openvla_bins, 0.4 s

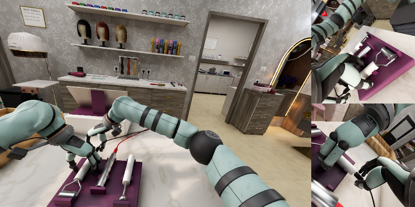R -227 174 450, -10 94 31, -99 -10 -3, 19, tips 13 23 105, 20 55 105, 6 55 105. L -227 207 372, -10 92 37, -99 -6 -12, 39, tips 13 -13 105, 20 -65 105, 5 -65 105. Base. Camera 1281, 10 -93 -36

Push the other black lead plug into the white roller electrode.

129 129 128 124 129 128 55 128 130 128 127 126 128 128 126 128 128 128 128 128 128 128 77 128 128 128 128 129 127 128 128 128 128 128 128
